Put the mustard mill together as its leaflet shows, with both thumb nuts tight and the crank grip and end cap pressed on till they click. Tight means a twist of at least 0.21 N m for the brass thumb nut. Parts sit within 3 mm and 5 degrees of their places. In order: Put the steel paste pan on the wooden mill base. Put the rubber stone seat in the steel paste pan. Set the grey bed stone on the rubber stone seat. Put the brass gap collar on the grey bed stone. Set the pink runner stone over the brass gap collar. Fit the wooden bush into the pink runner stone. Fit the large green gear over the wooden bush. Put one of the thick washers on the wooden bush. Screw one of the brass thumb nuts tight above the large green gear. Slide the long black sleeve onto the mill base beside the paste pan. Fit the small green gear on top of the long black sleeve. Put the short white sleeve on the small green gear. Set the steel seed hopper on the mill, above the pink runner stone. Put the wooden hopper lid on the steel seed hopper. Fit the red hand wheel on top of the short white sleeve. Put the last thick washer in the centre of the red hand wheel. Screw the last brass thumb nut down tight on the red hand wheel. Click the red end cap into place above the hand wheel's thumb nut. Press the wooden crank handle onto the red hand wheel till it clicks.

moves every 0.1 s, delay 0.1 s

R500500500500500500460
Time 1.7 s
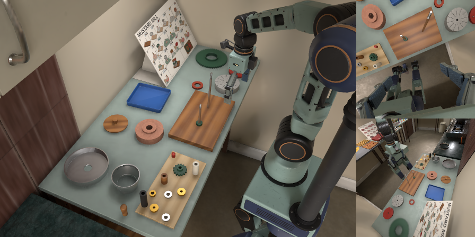C546 R554705484500600499553500585138e589596415

R495502499500500500460
R488505497500500500460
R476509493500502500460
R463514490500504500460
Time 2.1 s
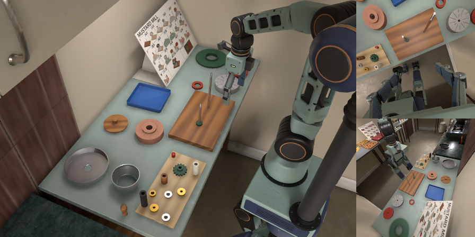C546 R548708483500600499555500584104e586596416

R454517488500505500460
R451517487500506500460
R450516487500506501460
R450516487500506501470
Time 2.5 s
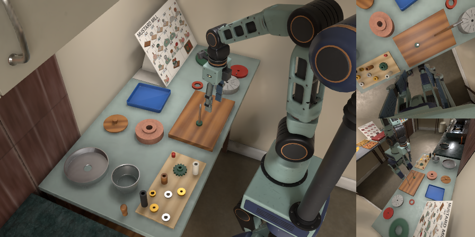C546 R528715477501600499561500579046e572597419

R449516486500507501500
R449516486500507501500
R449515487500506502500
R449515487500506502500
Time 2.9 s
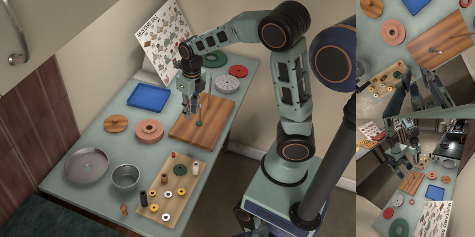C546 R506722471501600499569500572030e555601421

R450515487500506501500
R450515487500506501500
R449515487500507501500
R449515487501507501500
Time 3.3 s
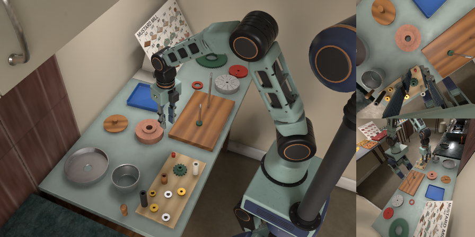C546 R484729465501600499576500565030e539609420

R450515487501506501500e466522493
R450514487500506501500e467524493
R450515487500506501500e468527495
R450516487500506502500e469529496
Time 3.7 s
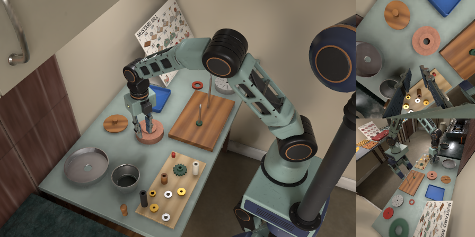C546 R462735460501600500582499558030e524620418

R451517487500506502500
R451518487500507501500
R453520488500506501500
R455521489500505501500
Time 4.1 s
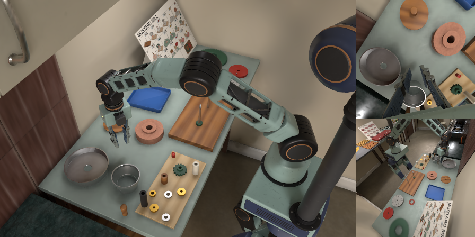C546 R441743453501600500587499550030e510636417

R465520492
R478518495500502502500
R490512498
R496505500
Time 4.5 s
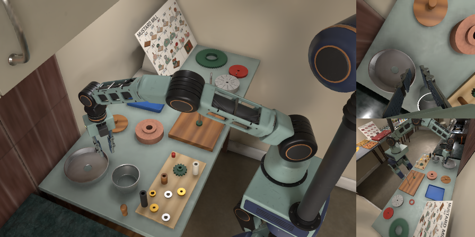C546 R430751451500600500588500547030e504648418

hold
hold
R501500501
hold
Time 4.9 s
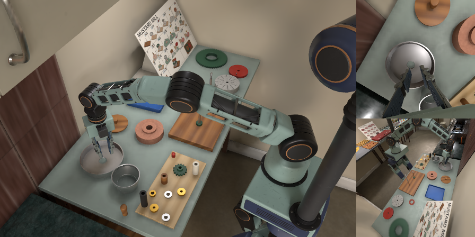C546 R430751451500600500588500547030e504648418

hold
R500499500
R500495500
R500491500
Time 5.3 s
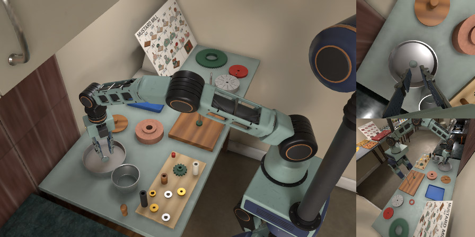C546 R430751451500600500588500547030e504647418

R500488500
R500489500
R500493500
hold
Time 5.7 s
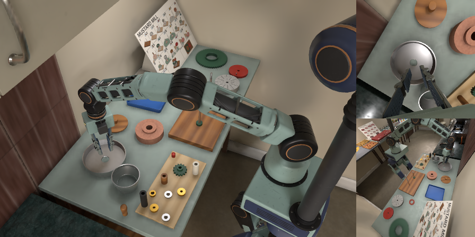C546 R430746451500600500588501547030e505645417

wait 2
B500499500
B499494500
B498488500
B496482500
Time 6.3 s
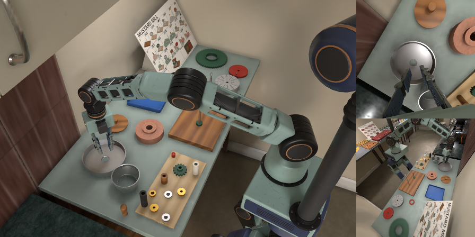C546 R431746452500600500588500547030e507645419

B495476500
R500500500 B495471500
B494469500
B494467500
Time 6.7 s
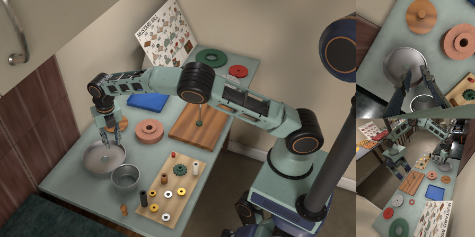C546 R438746460500600500588500547030e515645428

B494466500
B494465500
B493467500
B494470500
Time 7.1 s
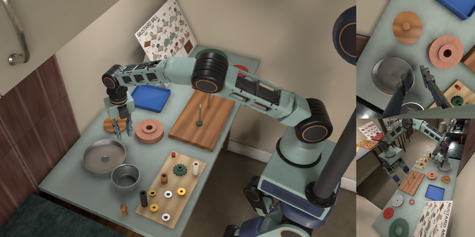C546 R449746472500600500588500547030e525645439

B495474500
B496479500
B497484500
B498490500
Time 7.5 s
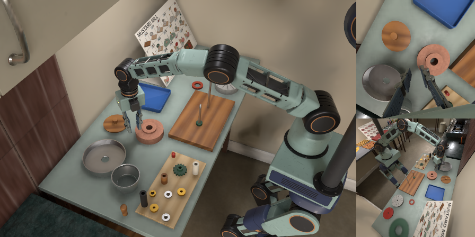C546 R456746480500600500588501547030e532645447

hold
hold
hold
hold
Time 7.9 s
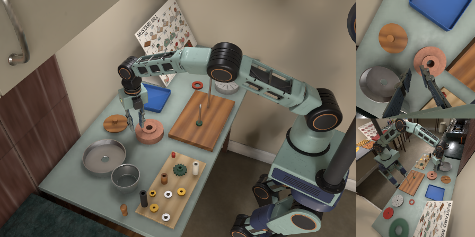C546 R457746481500600500588501547030e533645447

hold
R496501494
R490502485
R482501473
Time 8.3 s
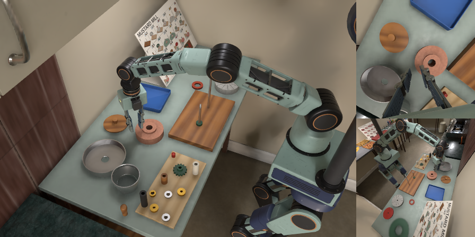C546 R455747478500600500589500547030e532647446

R476498465
R476500464
R479505470
R486510481500500500500
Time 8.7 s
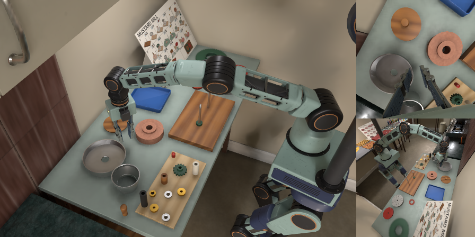C546 R446747463500600500588500547030e528655442

R493513491
R498510497
R499505499
hold
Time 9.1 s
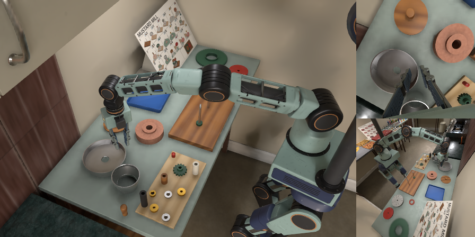C546 R444751461500600500588500547030e527659441

hold
hold
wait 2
R503505503
R506510505
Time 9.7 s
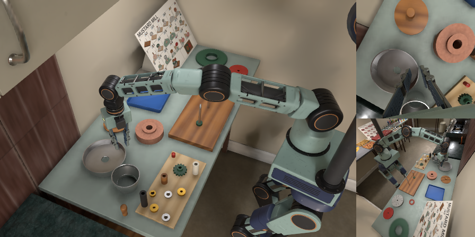C546 R444752461500600500588500547030e527659441

R505517505
R502522502
R500521501
R499514500
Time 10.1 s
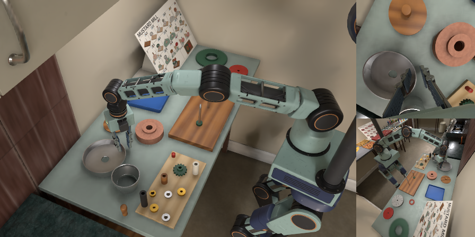C546 R446760463500600500588500547030e526662442

R500507500
R500503500
R500501500
hold
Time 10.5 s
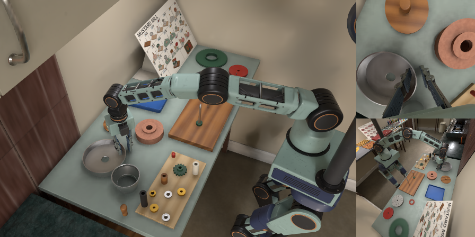C546 R446762463500600500588500547030e526663442

R500501500500500500470
hold
hold
hold
hold
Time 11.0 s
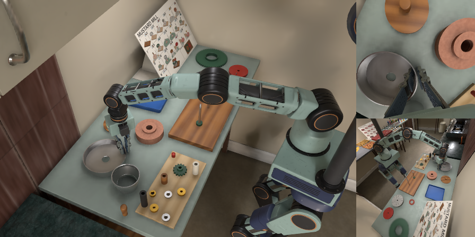C546 R446762462500600500588500547004e526663442

hold
hold
hold
R501494500
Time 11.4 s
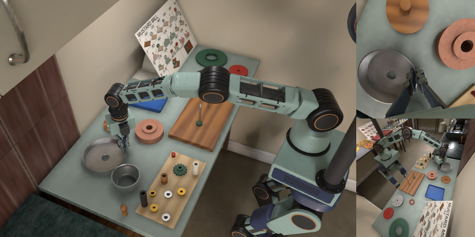C546 R445762463498600499588502547002e526661442

R501484500
R501468500
R500455500
R505451502500497500500
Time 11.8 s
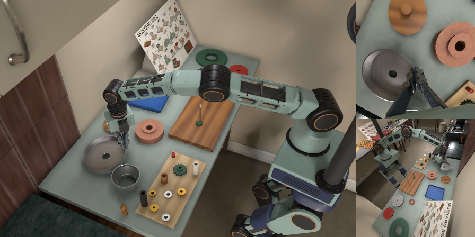C546 R446755463500600500588500547001e527659441

R511457505499493500500
R520468509498484499500
R527477513498474499500
R531485515498468499500e518468506
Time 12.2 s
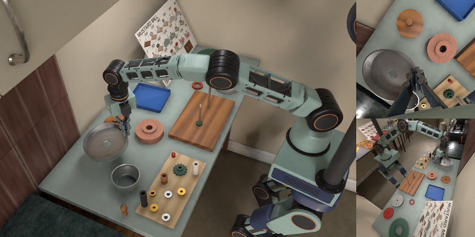C546 R452736466501600499578500562001e534642443

R532489514498467499500e517472507
R531492514497467499500e517476511
R531493514497467499500
R532494515496467499500
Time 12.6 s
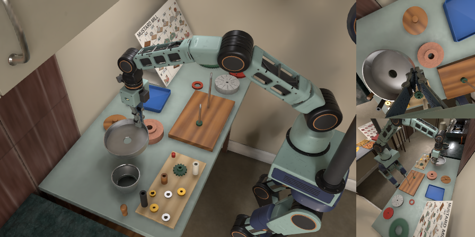C546 R466732472504600496538502592001e542631447

R531494514496468500500
R531494515496468500500
R531494514496467500500
R532493514495467500500
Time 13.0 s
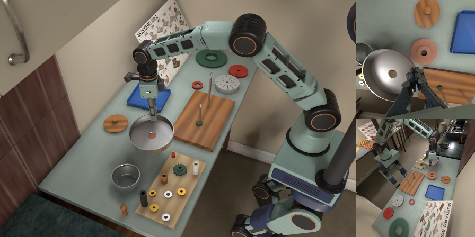C546 R480729478507600493490507599001e550622454

R532491514495468500500
R530489514495469501500
R528488513495471501500
R522489510496480500500
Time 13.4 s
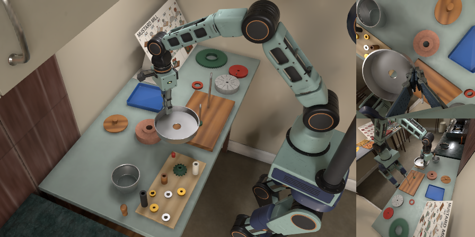C546 R493725484509599490445513582001e559616460

R515491507497489500500
R508495503
R504497501499499499500
R501499500
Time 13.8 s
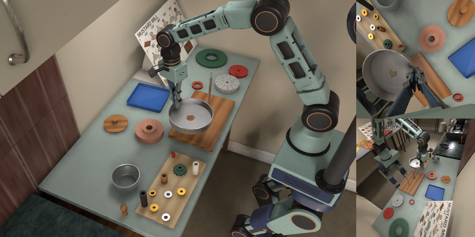C546 R499722487510599488433515572001e563614461

hold
hold
hold
hold
R503499508
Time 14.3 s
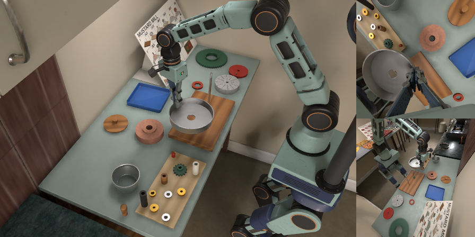C546 R499722487511599488433516572001e562614461

R507498516
R512495526
R514493532
R515494534
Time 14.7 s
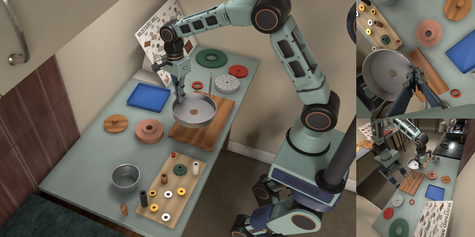C546 R503720497511599488433516572001e564614465

R515497534
R513504530
R510511525e496506509
R506516515
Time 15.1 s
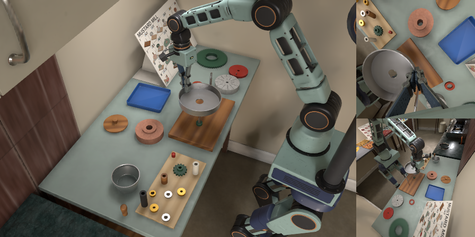C546 R509722510511599488433516572001e565616470

R502517505
R501515500
R500516500
R500523500
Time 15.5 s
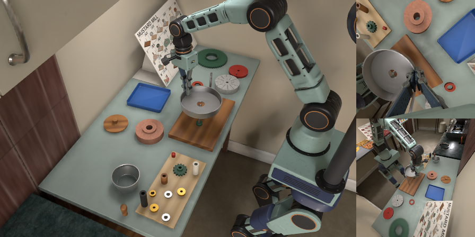C546 R509730512511599488433516572001e562618472

R500532500
R500536500
R500536500
R500532500
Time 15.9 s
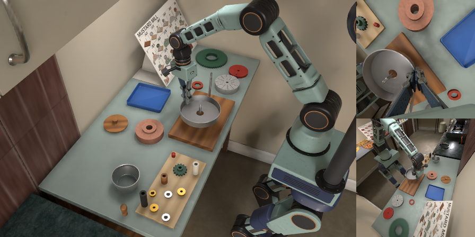C546 R509745512511599488433516572001e557624476

R500527500
R500520500
R500513499
R501510499
